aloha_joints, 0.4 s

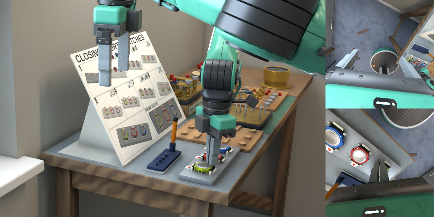R joints 103 26 -115 118 -89 67 52, 462 -67 40, 0 0 -100, -60 80 0, 4. L joints 117 37 -101 86 -69 97 -132, 629 218 309, 0 0 -100, 0 -100 0, 110. Torso joints 580. Base. Camera 373 1141 545, 17 -94 -30, -98 -19 4
[2.037, 0.653, -1.754, 1.505, -1.212, 1.699, -2.300, 1.00, 1.793, 0.453, -2.015, 2.055, -1.558, 1.171, 0.907, 0.03, 0.580, 0.000, 0.000, 0.000]

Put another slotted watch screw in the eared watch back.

[2.037, 0.653, -1.754, 1.505, -1.212, 1.699, -2.300, 1.00, 1.797, 0.456, -2.012, 2.055, -1.551, 1.176, 0.902, 0.09, 0.580, 0.000, 0.000, 0.000]
